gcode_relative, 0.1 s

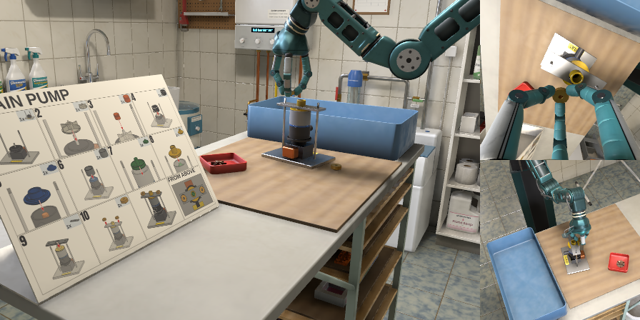R 567 201 202, -1 0 -100, -100 -3 1, 22, tips 0 -18 152, 17 10 152, -17 10 152. Base. Camera -196 1160 371, 67 -68 -29, -71 -70 2

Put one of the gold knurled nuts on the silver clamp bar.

G91 G1 X10.6 Y-8.3 Z1.8 A0.2 B-0.1 C1.6 S7.1
